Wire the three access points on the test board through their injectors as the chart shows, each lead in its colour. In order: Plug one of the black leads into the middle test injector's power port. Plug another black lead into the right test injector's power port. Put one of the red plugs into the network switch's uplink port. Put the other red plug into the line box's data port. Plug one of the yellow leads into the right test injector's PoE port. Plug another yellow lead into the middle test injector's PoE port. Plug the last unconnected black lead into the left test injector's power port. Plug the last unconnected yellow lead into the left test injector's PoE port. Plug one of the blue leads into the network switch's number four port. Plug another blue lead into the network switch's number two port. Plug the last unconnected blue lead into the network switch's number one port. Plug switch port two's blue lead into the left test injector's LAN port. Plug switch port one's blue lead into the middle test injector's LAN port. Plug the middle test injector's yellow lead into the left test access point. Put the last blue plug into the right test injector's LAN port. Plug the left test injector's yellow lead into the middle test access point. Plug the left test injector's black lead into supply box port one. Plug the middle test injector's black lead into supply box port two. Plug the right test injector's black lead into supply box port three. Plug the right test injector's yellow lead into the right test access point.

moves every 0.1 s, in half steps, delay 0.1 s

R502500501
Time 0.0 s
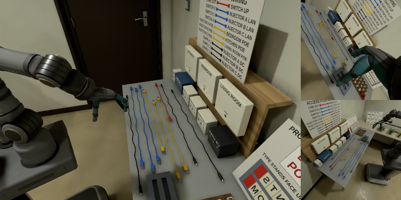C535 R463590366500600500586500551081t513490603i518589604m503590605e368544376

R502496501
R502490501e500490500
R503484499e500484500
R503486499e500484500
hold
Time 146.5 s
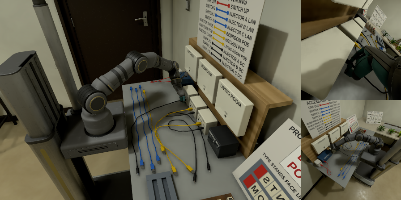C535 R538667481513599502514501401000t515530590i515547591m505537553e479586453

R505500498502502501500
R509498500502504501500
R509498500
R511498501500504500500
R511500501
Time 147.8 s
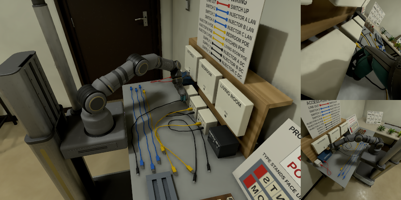C535 R540666482513599503508502400000t513531589i515548592m505537553e480589454

R520498505500504500500
R522500506502506501500
R519500504
R519498504503504499500
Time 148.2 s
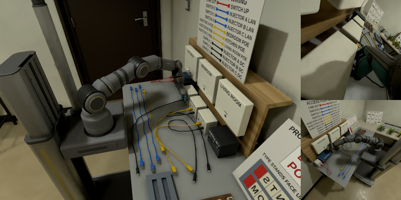C535 R541666482512599502505502400000t512531589i515548592m505537553e480593454

hold
hold
hold
R510498503500498500500
R506498501
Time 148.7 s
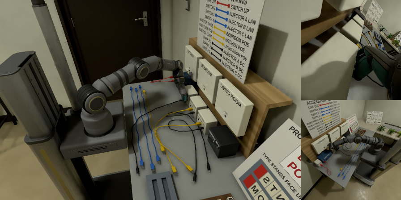C535 R542666482513599503503502400000t510532589i515549592m505537553e481594454

R503498499
R499498497
R497498496
R495498497
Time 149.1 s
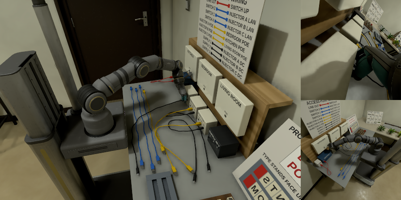C535 R541666482513599503503502400000t511532589i515548592m505537553e481592454

hold
hold
Rt505521484
hold
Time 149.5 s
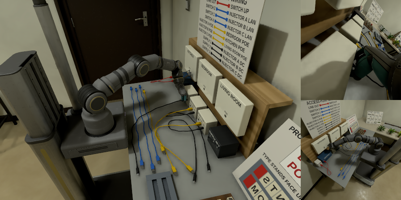C535 R541666482513599503504502400000t512531590i515548592m505537553e480591454

hold
Rt503512493i503487492
Rt501500500i500499500
Rt500499500i500501500
Rt501499500i500502500
R499500497t500499499i500502499
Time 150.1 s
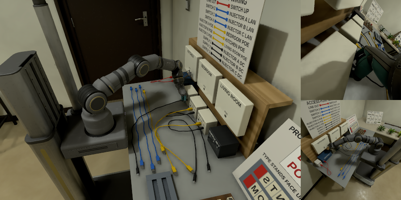C535 R541666481513599503504502400002t512529590i515549593m505537553e480591454

R499500497t500498500i500502500
Rt500497500i500502500
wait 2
Rt501500500m500499504
Rt502501501m500499506
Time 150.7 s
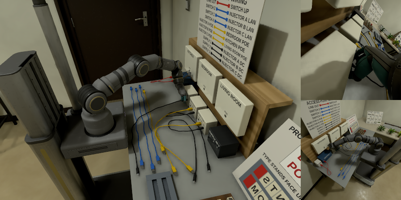C535 R540666481513599503504502400007t512526590i515552592m505537553e480591454

Rm500499506
Rm500500505
Rt501500500m500500504
R499496497
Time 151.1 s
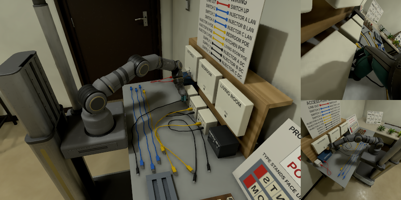C535 R540666481513599503504502400005t514527591i515552592m505536559e480591454

R499492497
R493482496
R486468497
R472452493
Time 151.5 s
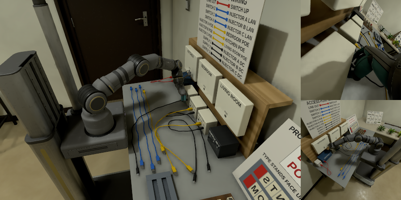C535 R540665481513599503504502400005t514527591i515553592m505536562e480589453

R456436489i500500499
R443430486
R439428486
R445442487
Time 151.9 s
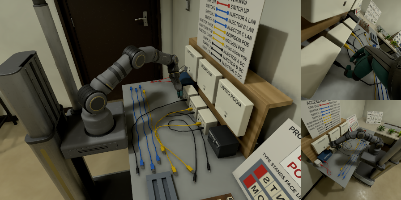C535 R533655480513599503504502400005t514527590i515552591m505536562e476577451

R460458489
R478476494
R490490497
hold
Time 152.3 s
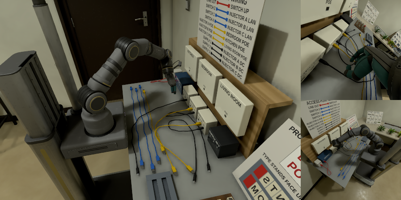C535 R525647478513599503504502400005t514527590i515553591m505536562e471567447

hold
R501498498
hold
Rt500499501i499501502m500500501
Rt500493507i499509509m499501510
R501500498t500480514i500521514m499512529
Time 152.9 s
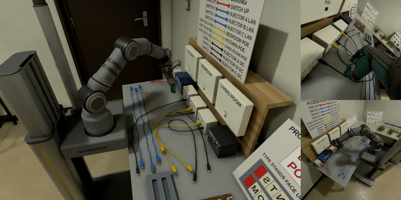C535 R525646478513599503504502400006t514526591i515553592m505536562e471567447

Rt501471513i503530511m498537540
Rt500472506i504526503m500549532
Rt498482500i504515499m501538515
Rt498490498i504505499m502523502
